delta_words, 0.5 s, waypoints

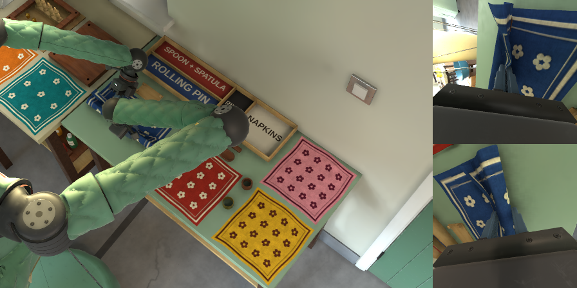R -308 1787 1003, 13 98 16, -62 21 -75, 29. L -382 1782 1104, -45 71 -54, 45 70 55, 2. Base. Camera 1809, 0 88 47, 100 0 0

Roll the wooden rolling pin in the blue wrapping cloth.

R right 0 tipaway 0 close 10 L right 3 down 1 away 4 tipright 1 open 14 B500500500
